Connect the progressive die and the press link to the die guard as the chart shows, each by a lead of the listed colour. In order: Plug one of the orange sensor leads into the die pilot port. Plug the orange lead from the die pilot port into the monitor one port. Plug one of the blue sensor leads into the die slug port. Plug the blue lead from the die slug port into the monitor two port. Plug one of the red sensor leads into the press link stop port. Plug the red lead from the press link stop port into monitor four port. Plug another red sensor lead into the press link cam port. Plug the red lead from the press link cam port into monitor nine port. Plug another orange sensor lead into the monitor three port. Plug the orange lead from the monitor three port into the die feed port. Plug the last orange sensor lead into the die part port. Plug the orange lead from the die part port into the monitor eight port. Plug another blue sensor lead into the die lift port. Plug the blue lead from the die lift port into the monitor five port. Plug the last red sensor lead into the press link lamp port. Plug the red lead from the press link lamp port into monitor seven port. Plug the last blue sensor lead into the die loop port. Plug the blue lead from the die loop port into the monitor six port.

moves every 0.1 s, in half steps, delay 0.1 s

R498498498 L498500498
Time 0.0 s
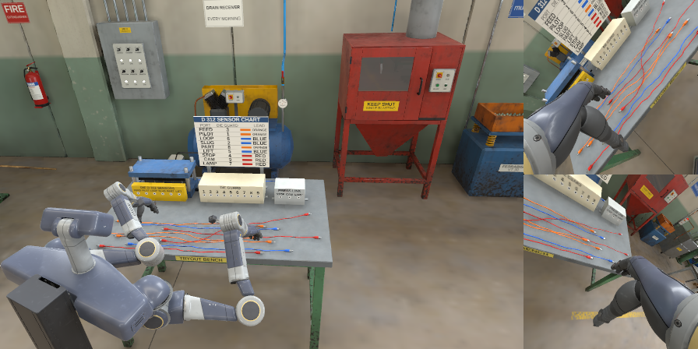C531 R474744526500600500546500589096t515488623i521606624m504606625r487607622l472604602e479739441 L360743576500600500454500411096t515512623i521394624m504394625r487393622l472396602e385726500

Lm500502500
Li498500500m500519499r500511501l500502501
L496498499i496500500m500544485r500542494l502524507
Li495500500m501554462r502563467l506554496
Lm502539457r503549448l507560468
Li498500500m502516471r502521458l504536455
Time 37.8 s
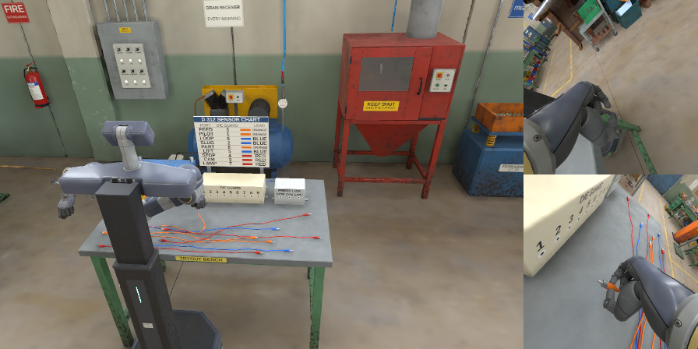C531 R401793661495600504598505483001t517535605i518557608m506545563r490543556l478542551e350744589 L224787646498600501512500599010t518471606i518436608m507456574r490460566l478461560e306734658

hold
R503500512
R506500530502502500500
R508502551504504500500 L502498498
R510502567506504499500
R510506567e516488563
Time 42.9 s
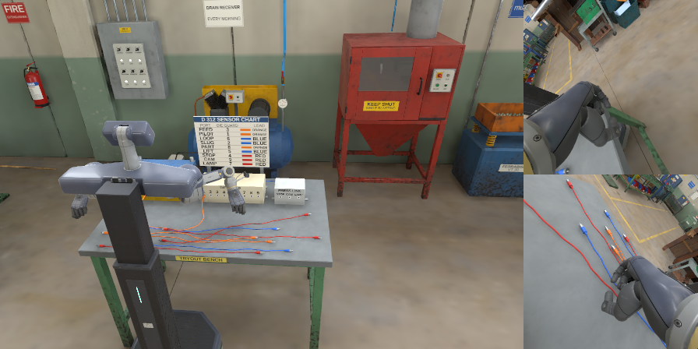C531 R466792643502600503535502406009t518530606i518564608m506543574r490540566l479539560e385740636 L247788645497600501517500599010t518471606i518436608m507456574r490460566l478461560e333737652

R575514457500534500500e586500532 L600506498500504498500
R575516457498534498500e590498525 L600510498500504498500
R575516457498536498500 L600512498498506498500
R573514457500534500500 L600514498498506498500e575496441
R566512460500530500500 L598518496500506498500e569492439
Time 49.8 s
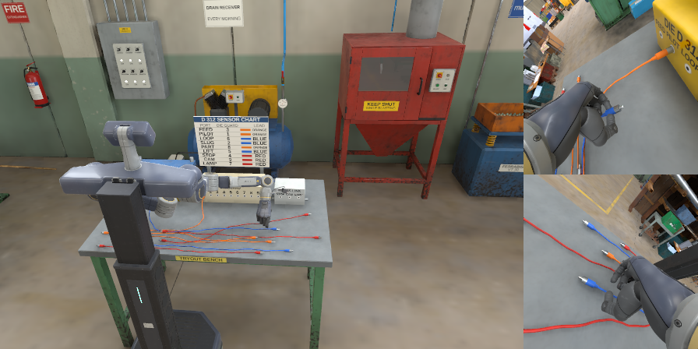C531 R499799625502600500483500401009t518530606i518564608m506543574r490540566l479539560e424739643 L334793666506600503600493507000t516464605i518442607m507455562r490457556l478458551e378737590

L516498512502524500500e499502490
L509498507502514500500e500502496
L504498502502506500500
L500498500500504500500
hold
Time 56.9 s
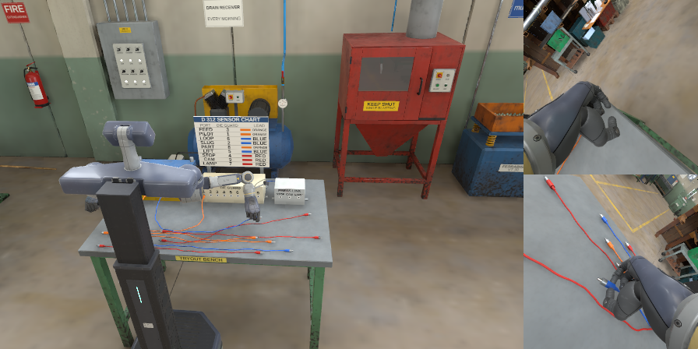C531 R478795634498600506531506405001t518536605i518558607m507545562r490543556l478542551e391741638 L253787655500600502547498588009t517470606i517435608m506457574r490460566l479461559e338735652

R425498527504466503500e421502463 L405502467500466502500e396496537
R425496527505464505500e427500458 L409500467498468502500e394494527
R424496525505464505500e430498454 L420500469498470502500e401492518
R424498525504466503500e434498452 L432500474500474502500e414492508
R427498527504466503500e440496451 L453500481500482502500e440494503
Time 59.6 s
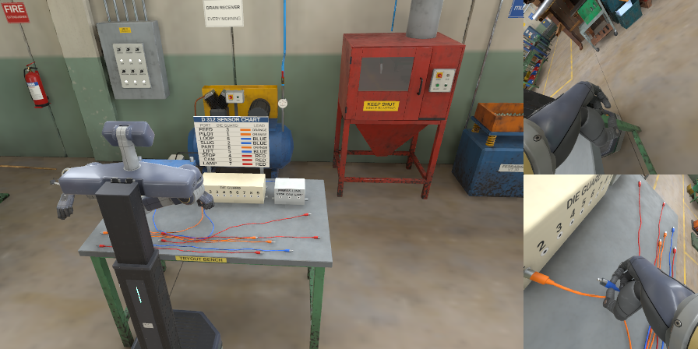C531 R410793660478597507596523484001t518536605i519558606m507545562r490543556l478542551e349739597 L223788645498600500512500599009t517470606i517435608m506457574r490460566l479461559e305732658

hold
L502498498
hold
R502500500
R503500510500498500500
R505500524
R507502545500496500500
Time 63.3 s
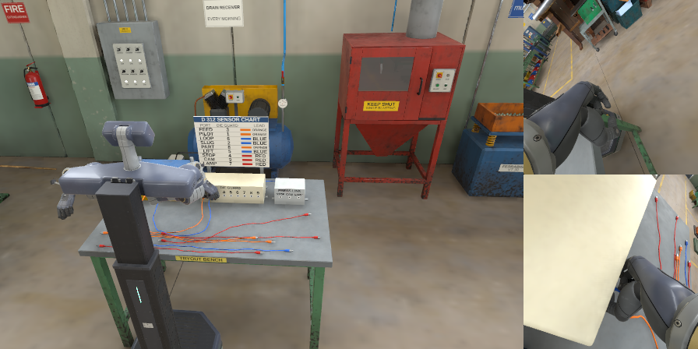C531 R414796687479598505597522487007t516531605i518564607m507543569r490542559l479539554e360738618 L223787645498600500512500599009t517470606i517435608m506457574r490460566l479461559e306733659

R507478487m500500502r500500503e492486499
R511462473500506500500m500500502r500500503l500500502e489486495
R517454458498512498500m500500503e487486492
R521466443498522498500i500500501r500500502l501500502e489492489
R526482432496530497500r500500502e490500487
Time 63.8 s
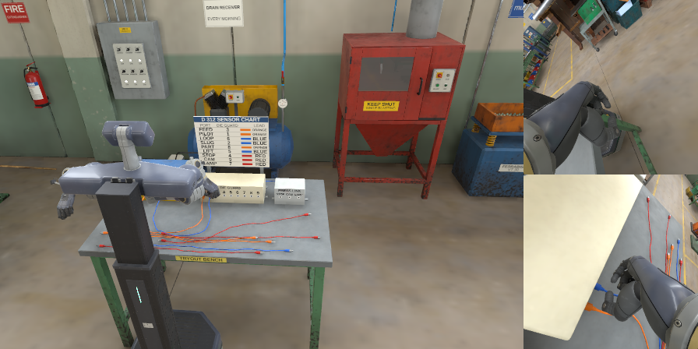C531 R417788680480598506596521480008t517530606i518564607m507543573r490542563l478539558e357734616 L223787645498600500512500599009t517470606i517435608m506457574r490460566l479461559e306732658

R528492428496534497500e492504487
R528496428496536497500r500499501e495504489
R526500430494536497500r500499501e497506490
R526504430493534495500e499508492
R526506428495534495500r500499501e499508492
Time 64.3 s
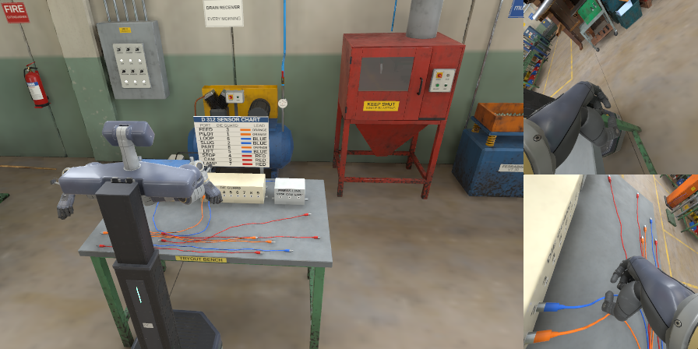C531 R424786661486599508584516449008t517530606i518564608m507543574r490541565l479539559e355736612 L223787645498600500512500599009t517470606i517435608m506457574r490460566l479461559e306732658

R526510428496536497500
R526512430496536497500
R526514430496534497500
R526516430494534497500
R528518430494534497500e507506507
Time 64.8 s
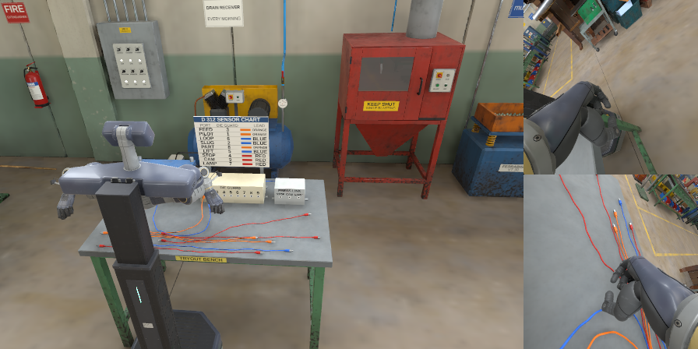C531 R431789642492599508563511423008t517530606i518564608m507543574r490540566l479539559e356739610 L223787645498600500512500599009t517470606i517435608m506457574r490460566l479461559e306732659

R528518428496536497500
R526516430496536497500
R526516430495534495500
R526516430495534495500
R526516430496534497500
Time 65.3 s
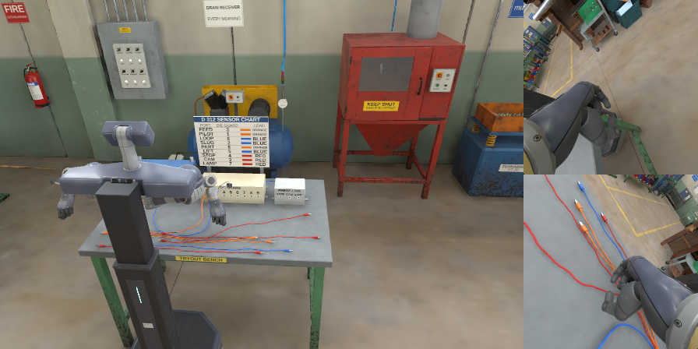C531 R437794624498600505537506407008t517530606i518564608m507543574r490540566l479539559e358742611 L223787645498600500512500599009t517470606i517435608m506457574r490460566l479461559e306733659

R526518432496534497500
R525516437496532497500
R520512447496526498500e523506523
R514508464496518498500
R508504479498510498500
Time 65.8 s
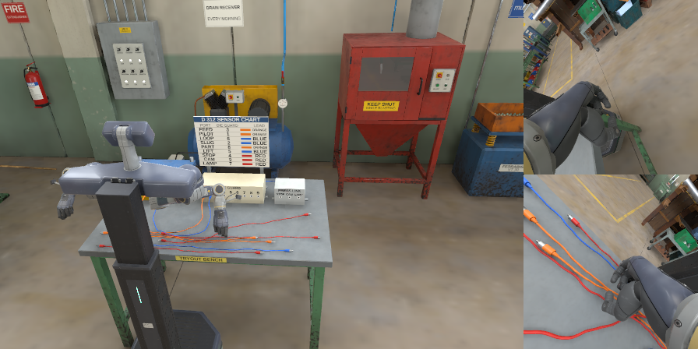C531 R444799606502600501506501400008t517530606i518564608m507543574r490540566l479539559e365745617 L223787645498600500512500599009t517470606i517435608m506457574r490460566l479461559e306732658

R505502489500504500500
R503502494500502500500
hold
R502500498
hold
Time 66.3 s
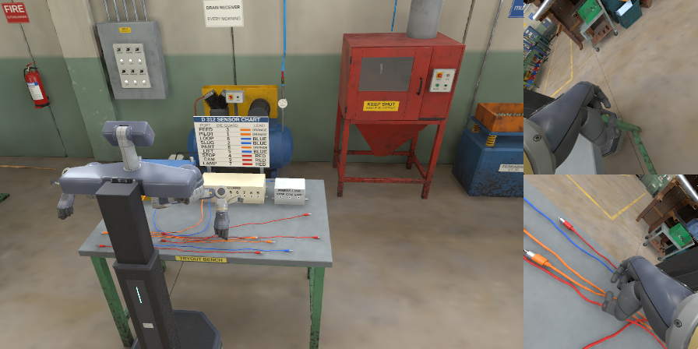C531 R445799604503600500502500400008t517530606i518564608m507543574r490540566l479539559e365746617 L223787645498600500512500599009t517470606i517435608m506457574r490460566l479461559e305732658

hold
R502500498 B500498500
B501492500
B502482500
B503473500
B504464499
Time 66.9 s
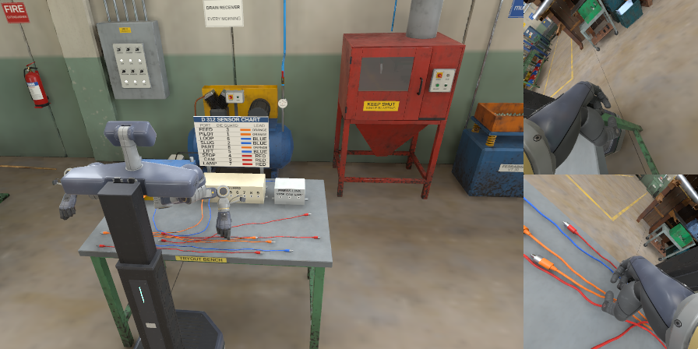C531 R451799604503600500502500400008t517530606i518564608m507543574r490540566l479539559e373746618 L230788644498600500511500599009t517470606i517435608m506457574r490460566l479461559e313732658

B505456499
B505450500
B506445500
B506440499
B507436499
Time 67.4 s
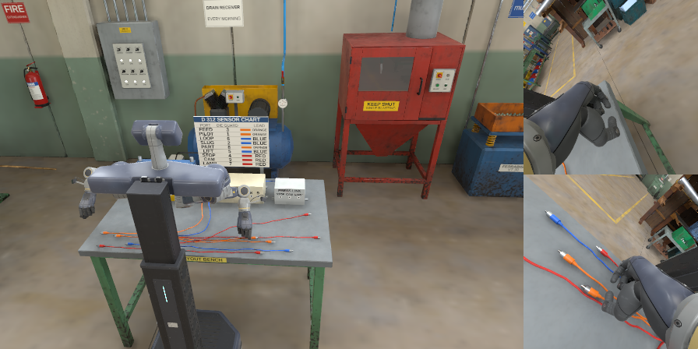C531 R481799603503600500502500400008t517530606i518564608m507543574r490540566l479539559e402746617 L259788644498600500512500599009t517470606i517435608m506457574r490460566l479461559e342732658

B507434499
B507433499
B507433500
B507435500
B507438499
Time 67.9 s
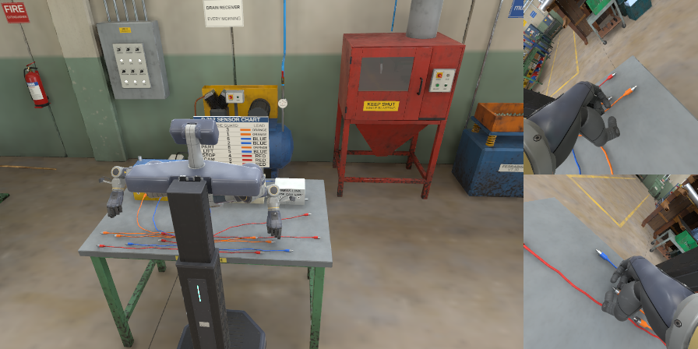C531 R519799602503600500502500400008t517530606i518564608m507543574r490540566l479539559e439746616 L297787644497600500512500599009t517470606i517435608m506457574r490460566l479461559e379732657

B506443499
B506448500
B505455500
B504462499
B503470499
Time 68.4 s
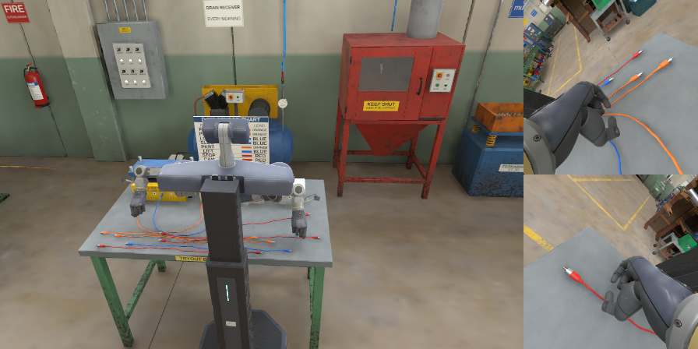C531 R547799602502600500502500400008t517530606i518564608m507543574r490540566l479539559e467746616 L325787644497600500512500599009t517470606i517435608m506457574r490460566l479461559e407732657

B502479500
B501488500
hold
L496502499
hold
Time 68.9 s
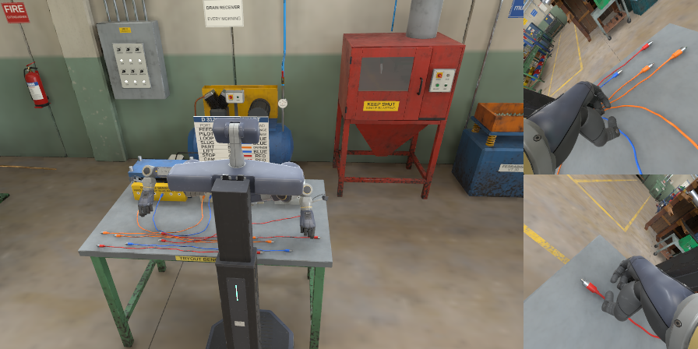C531 R552799601503600500502500400008t517530606i518564608m507543574r490540566l479539559e473746615 L331787644497600500512500599009t517470606i517435608m506457574r490460566l479461559e413732657

hold
hold
hold
hold
hold
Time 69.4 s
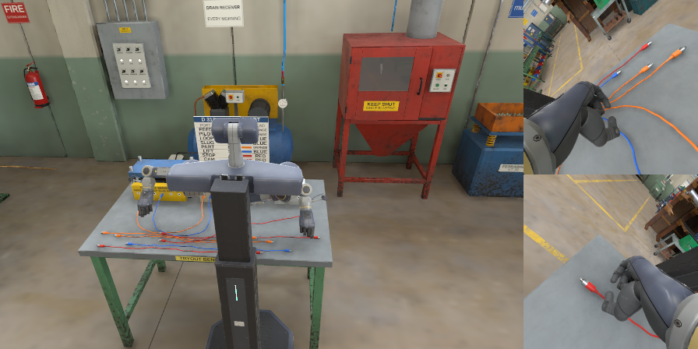C531 R552799601503600500502500400008t517530606i518564608m507543574r490540566l479539559e473746615 L331787644497600500512500599009t517470606i517435608m506457574r490460566l479461559e413732657

R506504499500504500500
R516510502500510500500
R527516507500516500500
R533522508500520500500
R527526507500518500500
